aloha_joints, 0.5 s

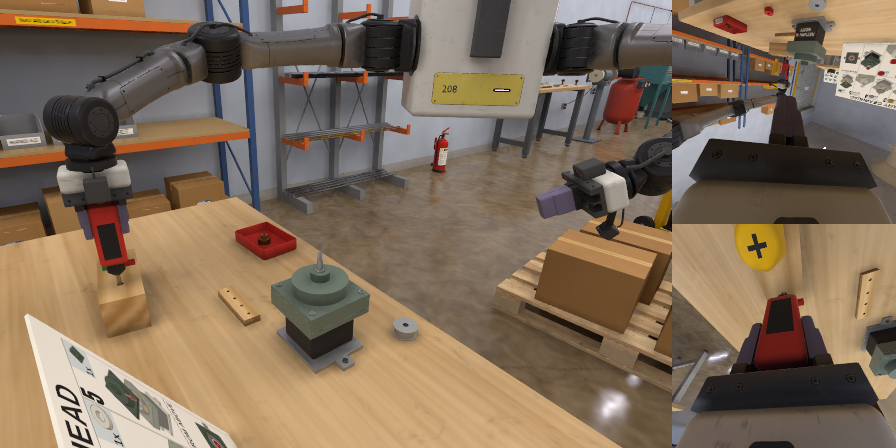R joints 84 72 -105 55 101 -72 -49, 469 -709 184, 0 0 -100, -50 86 0, 42. L joints 97 36 -129 112 23 17 50, 443 31 230, -4 -91 -42, 100 -4 0, 0. Torso joints 475. Base. Camera 1073 -327 467, -91 0 -41, -1 100 2
[1.694, 0.636, -2.260, 1.954, 0.396, 0.298, 0.880, 0.00, 1.470, 1.257, -1.832, 0.958, 1.757, -1.261, -0.850, 0.45, 0.475, 0.000, 0.000, 0.000]

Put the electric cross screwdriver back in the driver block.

[1.693, 0.636, -2.260, 1.954, 0.396, 0.298, 0.879, 0.00, 1.470, 1.258, -1.832, 0.961, 1.756, -1.259, -0.848, 0.65, 0.475, 0.000, 0.000, 0.000]
